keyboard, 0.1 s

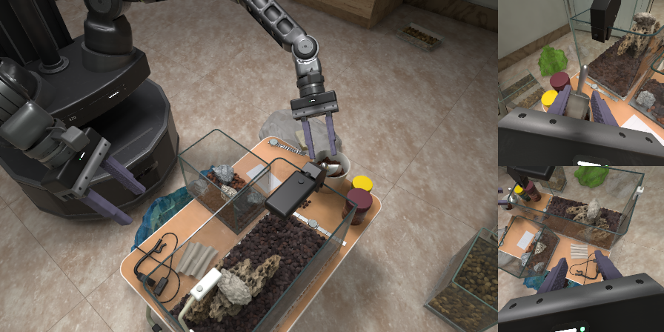R -230 533 352, 48 87 -8, -17 0 -99, 57. L 169 660 580, 15 58 -80, -94 33 7, 42. Camera 1079, -2 77 63, 100 2 0

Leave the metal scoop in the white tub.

L> a7 r10 w14
